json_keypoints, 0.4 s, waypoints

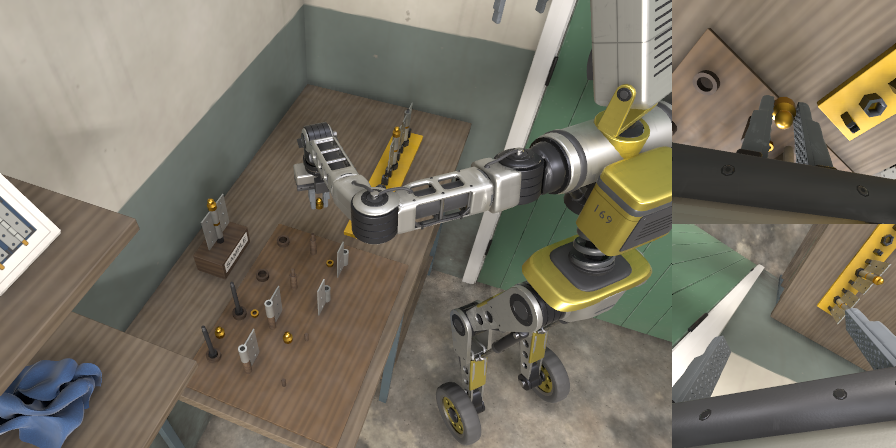R 403 -5 477, 0 0 -100, 0 100 0, 110. L 358 517 107, 0 1 -100, -19 -98 -1, 20. Base. Camera -488 846 1082, 59 -26 -76, -40 -92 0
{"right": {"points": [403.4, -4.6, 597.2, 403.5, -69.6, 477.2, 403.5, 60.4, 477.1]}, "left": {"points": [357.7, 516.0, 227.1, 354.0, 497.0, 107.0, 361.7, 536.5, 107.3]}, "base": [0.0, 0.0, 0.000]}

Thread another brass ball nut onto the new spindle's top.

{"right": {"points": [403.6, -5.0, 597.1, 403.6, -69.9, 477.1, 403.6, 60.1, 477.1]}, "left": {"points": [409.8, 425.6, 257.9, 413.4, 416.4, 137.9, 405.9, 434.9, 137.9]}}
